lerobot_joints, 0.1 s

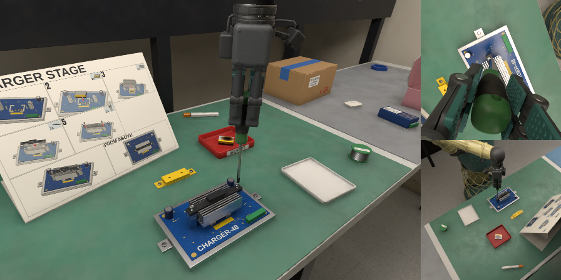R joints 147 21 49 89 -38 -83 -17, 719 -65 246, 0 0 -100, -88 48 0, 31. Torso joints 470. Base. Camera 341 163 440, 79 -34 -51, -38 -92 3
{"j1.pos": 147.2, "j2.pos": 21.2, "j3.pos": 48.7, "j4.pos": 88.8, "j5.pos": -37.6, "j6.pos": -83.3, "j7.pos": -17.0, "grip.pos": 28, "t1.pos": 469.8, "forward.pos": 0.0, "left.pos": 0.0, "turn_left.pos": 0.0}

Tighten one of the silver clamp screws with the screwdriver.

{"j1.pos": 143.5, "j2.pos": 24.3, "j3.pos": 54.9, "j4.pos": 89.1, "j5.pos": -42.2, "j6.pos": -86.1, "j7.pos": -41.4, "grip.pos": 20, "t1.pos": 468.9, "forward.pos": -0.1, "left.pos": 0.0, "turn_left.pos": 0.0}
